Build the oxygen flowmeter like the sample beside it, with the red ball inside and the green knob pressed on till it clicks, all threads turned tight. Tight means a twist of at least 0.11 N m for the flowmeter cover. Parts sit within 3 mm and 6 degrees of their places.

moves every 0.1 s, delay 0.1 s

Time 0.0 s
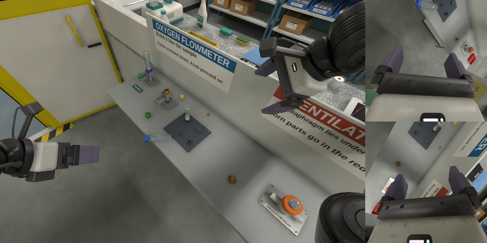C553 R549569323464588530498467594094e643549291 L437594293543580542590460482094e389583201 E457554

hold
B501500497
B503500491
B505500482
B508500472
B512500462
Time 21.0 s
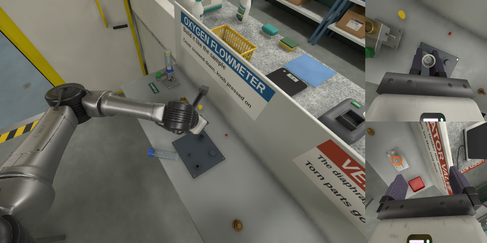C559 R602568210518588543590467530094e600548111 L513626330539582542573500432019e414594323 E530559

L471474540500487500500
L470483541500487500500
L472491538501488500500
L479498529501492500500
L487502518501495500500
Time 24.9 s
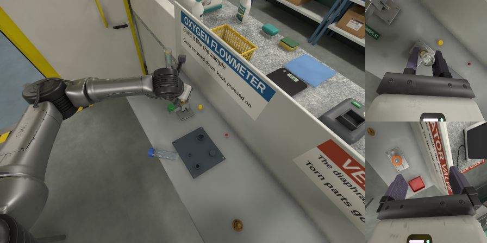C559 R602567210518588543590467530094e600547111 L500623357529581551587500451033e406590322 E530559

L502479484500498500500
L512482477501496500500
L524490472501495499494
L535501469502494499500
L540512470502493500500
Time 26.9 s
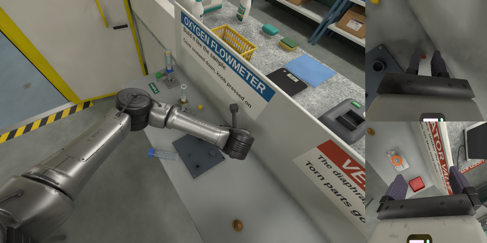C559 R602568210518588543590467530094e600547111 L546646326513575565598500480027e462598319 E530559

hold
hold
hold
hold
hold
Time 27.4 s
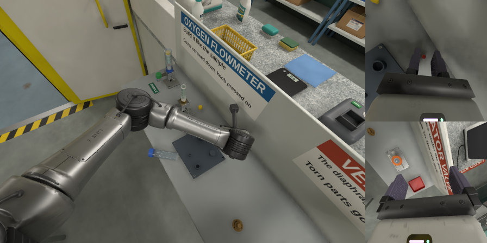C559 R602568210518588543590467530094e599547111 L546646326513575565598500480027e462599318 E530559

hold
hold
hold
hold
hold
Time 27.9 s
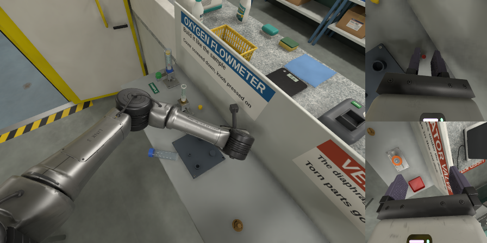C559 R602568210518588543590467530094e599547111 L546646326513575565598500480027e462599319 E530559

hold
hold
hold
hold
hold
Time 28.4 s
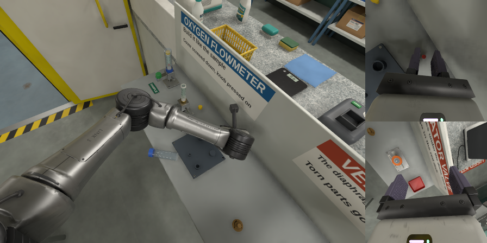C559 R602568210518588543590467530094e600547111 L546646326513575565598500480027e462599319 E530559

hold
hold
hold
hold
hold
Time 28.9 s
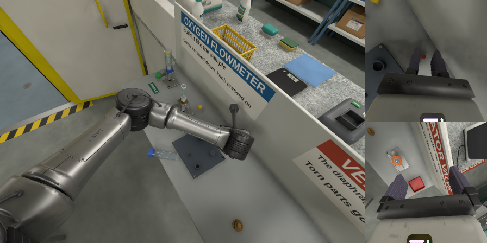C559 R602568210518588543590467530094e600547111 L546646326513575565598500480027e462599319 E530559

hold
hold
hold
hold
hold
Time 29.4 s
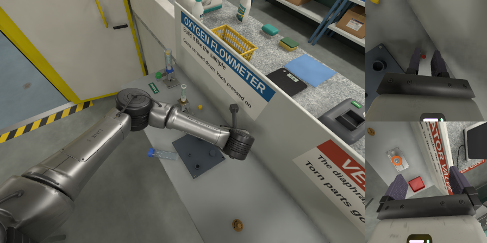C559 R602568210518588543590467530094e600547111 L546646326513575565598500480027e462599319 E530559

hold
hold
L500504502500498500500
L500509504499497500500
L500514505499497500500
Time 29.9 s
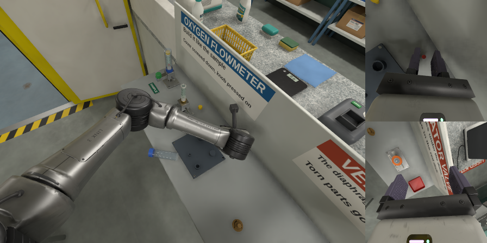C559 R602568210518588543590467530094e600547111 L546646326513575565598500481027e463599318 E530559

L500515506
L500512504
L500507503
L501503501
hold
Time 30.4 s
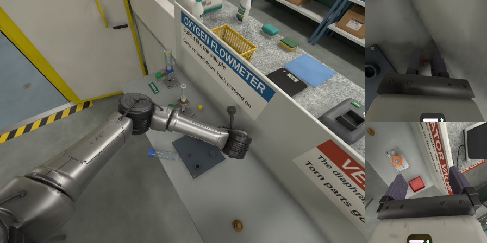C559 R602568210518588543590467530094e600547111 L546653329511576564599500483027e463602317 E530559

L500500500
L499500500500500500482
hold
L500500500
hold
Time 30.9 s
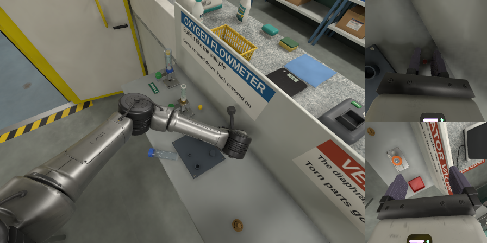C559 R602568210518588543590467530094e600547111 L546653329511576564599500483017e463602317 E530559

hold
hold
hold
L500500500500500500497
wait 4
L499495501
L498487502
L494475505500502500500
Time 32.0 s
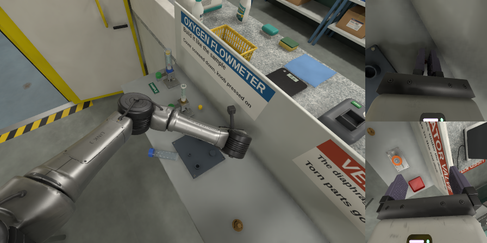C559 R602568210518588543590467530094e599547111 L546651329511576564599500483011e463602317 E530559

L488464508500505500500
L480457515500506501500
L474457519499507501500e466471517
L470459522499507500500e459470516
L467461523500507500500
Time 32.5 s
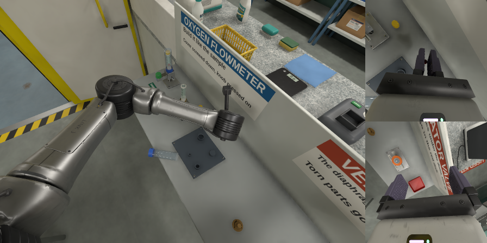C559 R602568210518588543590467530094e599548111 L535629337518576562596500473011e447587326 E530559

L465464524500508500500
L464466525500508500500
L463468526500507500500
L462471527500507500500
L461477527500507500500
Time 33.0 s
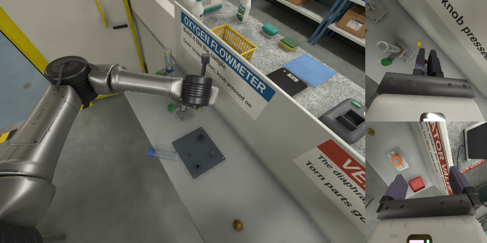C559 R602567210518588543590467530094e600548111 L516611350526576559591500459011e422577328 E530559

L462484526500507500500e457487493
L469496521500505500500
L478505516501504500500
L490509508
L497507503500501500500
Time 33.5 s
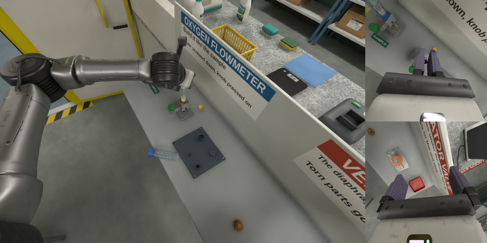C559 R602567210518588543590467530094e600548111 L502609360532576557587500451011e406574324 E530559

hold
L500501500
hold
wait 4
L500500500500500500515
hold
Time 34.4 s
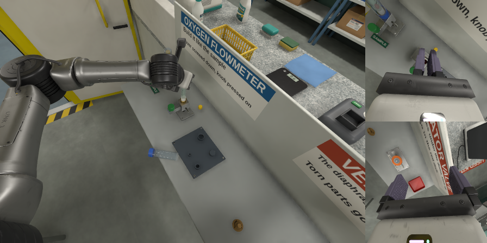C559 R602567210518588543590467530094e600548111 L501610360532576557587500451011e406575324 E530559

hold
hold
hold
hold
L500497499500499500500
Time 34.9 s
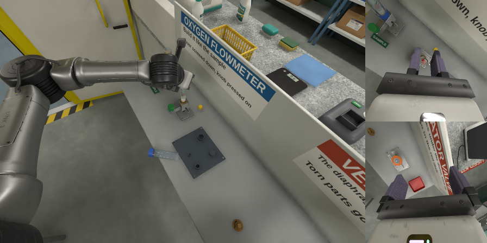C559 R602567210518588543590467530094e600548111 L501610360532576557587500451026e406575324 E530559

L499493497
L502486493499496500509
L507481489497491500500
L517487487497486501500
L527505489497483501500
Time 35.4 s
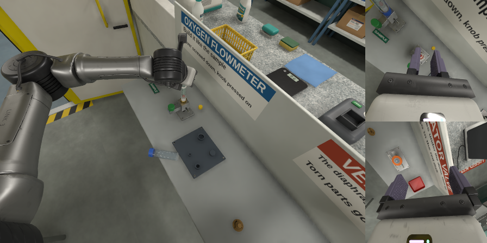C559 R602568210518588543590467530094e600548111 L505604356524578558593499462032e412572326 E530559

L531526494497482501500e547510507
Re500500500 L528540500497482501500e545516504
L522548505497482500500e541523500
L516552508498482500500e536528497
L511551510499482501500e531527495
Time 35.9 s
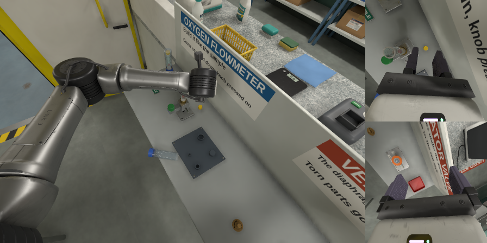C559 R602568210518588543590467530094e599547111 L518625357504581559600499495035e435583328 E530559

L507551511500483501500e528526494
L503542511500486500500e521521494
L500528508501490500500
L499516505501494500500
L499507502500498500500
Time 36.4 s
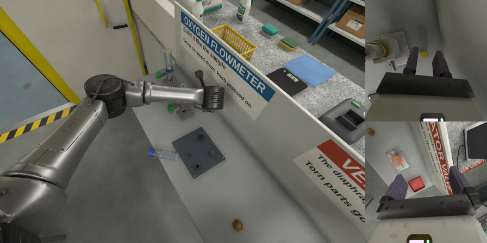C559 R602567210518588543590467530094e600548111 L520643361489581558598500518035e445592325 E530559

hold
hold
hold
hold
L500503501503500501500
L499507502506500501500
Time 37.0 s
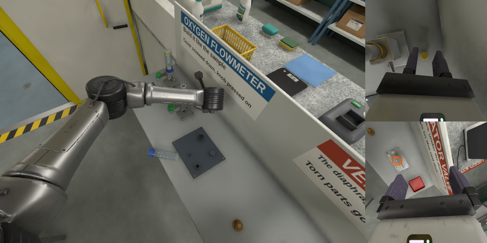C559 R602567210518588543590467530094e600548111 L519644361489581558598500518035e445592325 E530559

L499512504506500501500
L498515505505500501500
L499513504
L499508503
L500503502
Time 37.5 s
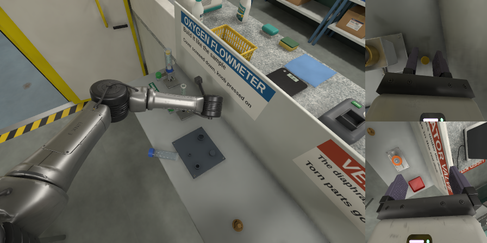C559 R602567210518588543590467530094e600548111 L519650363488575564598500518035e446595324 E530559

hold
hold
L500500499500500500481
hold
hold
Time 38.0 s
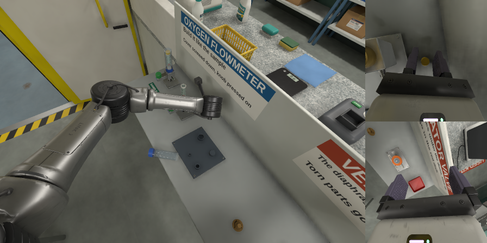C559 R602567210518588543590467530094e600548111 L519650364488575564598500518033e446596324 E530559

hold
hold
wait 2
L500499500500500500496
hold
hold
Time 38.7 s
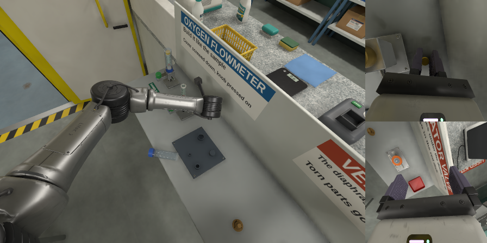C559 R602567210518588543590467530094e600548111 L519650364488575564598500518019e446595324 E530559

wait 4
L500496500500501500500
L500490500500502500500
L500478500499505500500
L500468500499508500500
L499458500499512500500
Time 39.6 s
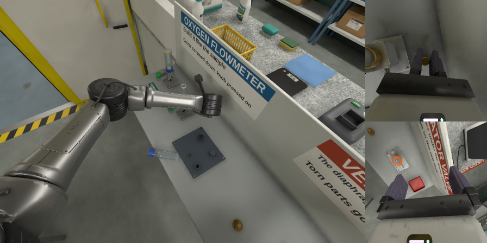C559 R602567210518588543590467530094e600548111 L519644363491576564599500513019e442591325 E530559

L497453499498515500500
L495450497498516500500e476469507
L492451496499516500500
L488452494500516500500
L483455492500516500500
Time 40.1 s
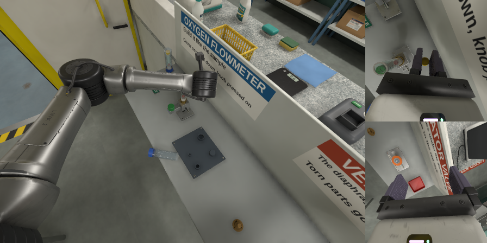C559 R602567210518588543590467530094e600548111 L516618362509577563599500485019e429576328 E530559

L477461490500516499500
L472469489501515499500
L469483487501515500500
L471497488501514500500
L479506491501510499500
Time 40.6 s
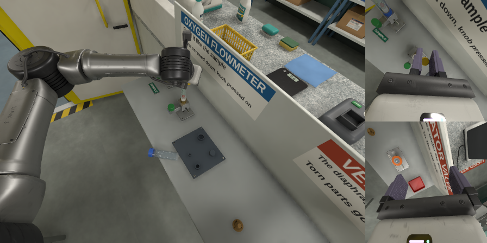C559 R602567210518588543590467530094e600548111 L502602356527576559591500458019e406571325 E530559

L489508495501506499500
L496506498
hold
hold
hold
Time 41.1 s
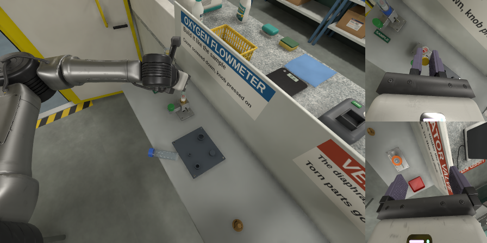C559 R602567210518588543590467530094e600548111 L498605354533575557587500451019e401572323 E530559

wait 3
L503500505
L505501510e505497502
L508503514500501501500
L508505514
L505509509
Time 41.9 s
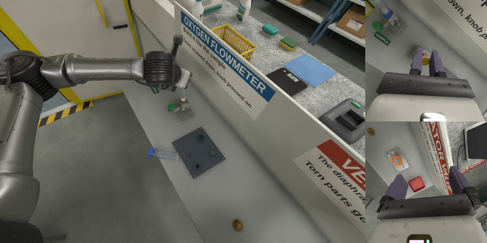C559 R602568210518588543590467530094e600548111 L500606358532575557587500451019e404572324 E530559

L502510503
L501509501
L500507501
hold
hold
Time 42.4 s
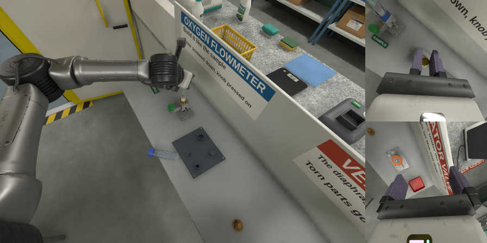C559 R602567210518588543590467530094e600548111 L501610360532575557587501450019e405574324 E530559

hold
L500500500499500500514
hold
hold
hold
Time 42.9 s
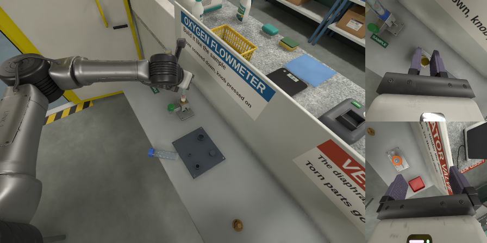C559 R602568210518588543590467530094e600548111 L501610360532576556587500450031e405574324 E530559

hold
hold
L500498498500500501500
L499494496500501502500
L497490489500503507517
L493488480499506515500
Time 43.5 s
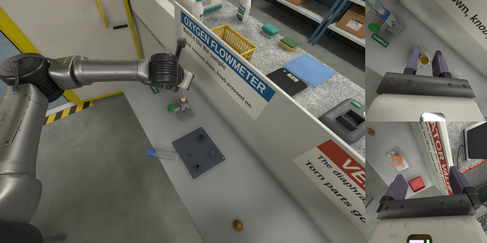C559 R602568210518588543590467530094e600548111 L501609359532576556586501450033e405573324 E530559

L492492468498510522500
Re500500500 L491501460496513527500e516483505
L492512455494515530500e521487506
Re500500500 L492519454493516530500e526492506
L493524455491517529500
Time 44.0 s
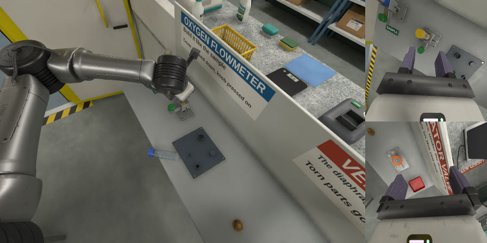C559 R602568210518588543590467530094e599548111 L497609342509587548569530434050e412567326 E530559

L492527457489517529500
L493528458486517528500e532503504
Re500500500 L493531459484518526500e534497503
L493532461483517525500e535492502
L492533463482517524500e538498500
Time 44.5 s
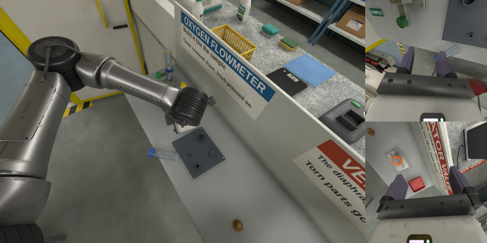C559 R602567210518588543590467530094e600548111 L493624317472591530519536409050e432565329 E530559

L492533466481516522500e534508499
L491534470479515520500e531508497
L492529478482512516500e524509498
L494521487487508511500e515512498
L496512494493504506500
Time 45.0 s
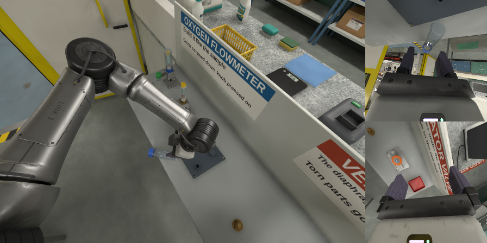C559 R602567210518588543590467530094e600548111 L488640302446583512486504401050e446569328 E530559

hold
L500501500
hold
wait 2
L499503501
L497508501500500499500
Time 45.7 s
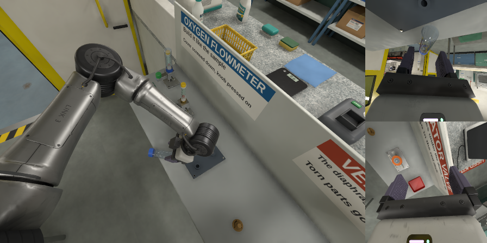C559 R602568210518588543590467530094e600548111 L488643301443582510483500401050e447571328 E530559

L496514501
L494517501500500499500
L495518501
L495516501
L497511501
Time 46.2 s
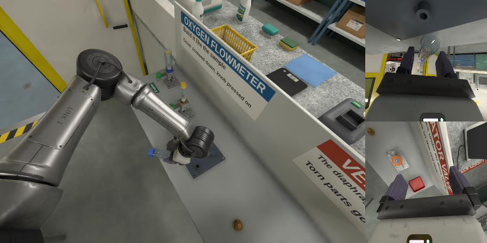C559 R602568210518588543590467530094e600548111 L485651302444582510483500401050e445576328 E530559

L498506500
hold
L500501500
L500500501500500500478
L500500500
hold
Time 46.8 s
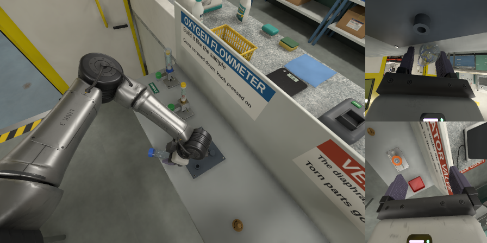C559 R602568210518588543590467530094e600548111 L484653302444582510483500401050e445576328 E530559

hold
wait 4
L500500500500500500492
hold
hold
L500495501501500498500
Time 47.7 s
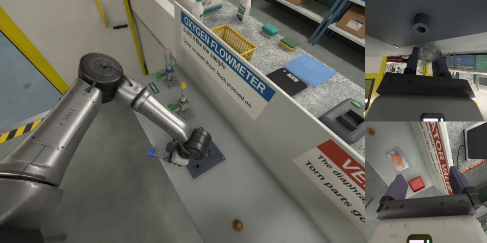C559 R602568210518588543590467530094e600548111 L485653302444582510483500401033e445577328 E530559

L501488502502499496500
L502476507507496491500
L503465512512494485500
L504458519516492479500
L504455525517490475500e459469499
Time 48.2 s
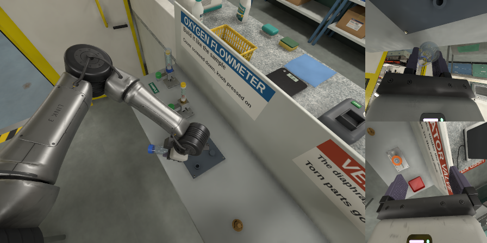C559 R602567210518588543590467530094e600548111 L485644305455588516489512401033e438570329 E530559

L505454529516489472500e453473496
L506454532515489471500e449479494
L506456533513489470500e449486491
L506457534511489469500e450493488
L506457535508490468500e453497485
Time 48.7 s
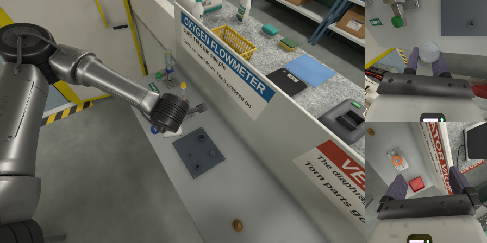C559 R602568210518588543590467530094e599548111 L489618322502592539526537411033e408557325 E530559

L506457537507490468500
L507458538505491467500
L506461538503492467500
L505467538501493468500
L505474536500495470500
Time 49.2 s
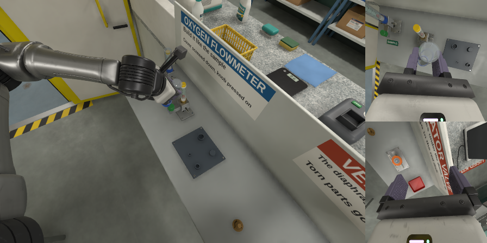C559 R602567210518588543590467530094e600548111 L492595342545573551559518421033e388559317 E530559

L504486527500497478500
L503495517500498486500e492505496
L502500508500499493500
hold
hold
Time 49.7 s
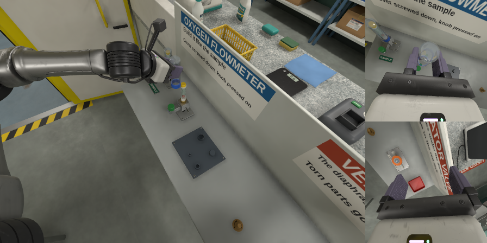C559 R602568210518588543590467530094e600548111 L494589352563557553565500424033e384562315 E530559

hold
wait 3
L503500503
L508500506
L512501510
L515503512
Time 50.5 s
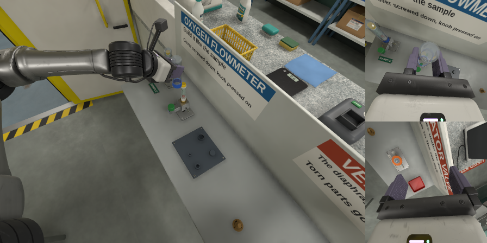C559 R602568210518588543590467530094e600548111 L495590353562558553565500424033e386562316 E530559

L512506510
L508509506
L503513503
L501516501
L500522500e503506501
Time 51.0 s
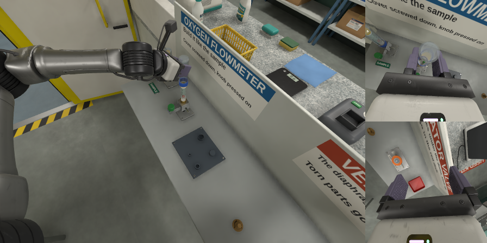C559 R602568210518588543590467530094e600548111 L500594358562558553565500424033e391564319 E530559

L500528500
L500531500
L500532500
L500529500
L500524500
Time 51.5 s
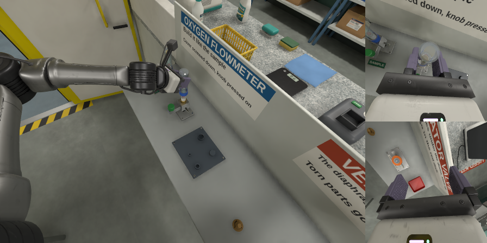C559 R602567210518588543590467530094e600548111 L500610358562558553565500424033e392572319 E530559

L500518500
L500513500
L500508500
L500506500
hold
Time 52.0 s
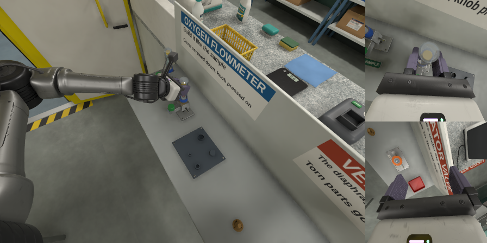C559 R602567210518588543590467530094e600548111 L500618358562558553565500424033e392575319 E530559

L501501501500500500504
L501501501500500500492
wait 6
L500500500
hold
hold
